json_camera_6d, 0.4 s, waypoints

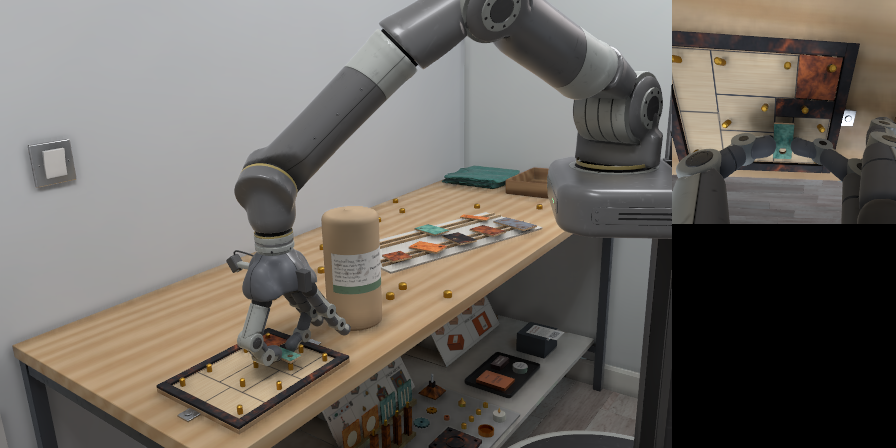R -82 205 1014, 6 96 29, 63 -26 73, 17, tips 0 -22 158, 30 115 165, 0 18 160, -30 115 165. Base. Camera 510, -5 -96 -28
{"arm": {"position": [-0.082, 0.205, 1.014], "rotation": [-0.771, -0.141, 0.621, 0.635, -0.258, 0.728], "gripper": 0.017, "thumb": [0.000, -0.022, 0.158], "index": [0.030, 0.115, 0.165], "middle": [0.000, 0.018, 0.160], "ring": [-0.030, 0.115, 0.165]}, "base": [0.000, 0.000, 0.000]}

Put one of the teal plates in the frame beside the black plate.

{"arm": {"position": [-0.082, 0.213, 1.017], "rotation": [-0.765, -0.139, 0.629, 0.641, -0.264, 0.721], "gripper": 0.014, "thumb": [0.000, -0.021, 0.157], "index": [0.030, 0.121, 0.160], "middle": [0.000, 0.017, 0.159], "ring": [-0.030, 0.120, 0.160]}, "base": [0.000, 0.000, 0.000]}
